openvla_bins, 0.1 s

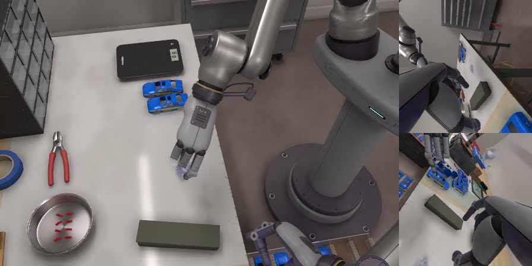R -28 58 794, -32 57 76, -18 75 -64, 39, tips 16 9 133, 26 93 134, 5 36 98, -11 31 88. L 108 246 705, -73 43 53, 13 85 -51, 41, tips 17 -8 136, 26 -94 138, 6 -36 98, -11 -31 88. Camera 828, 0 -60 -80

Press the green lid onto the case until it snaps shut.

done
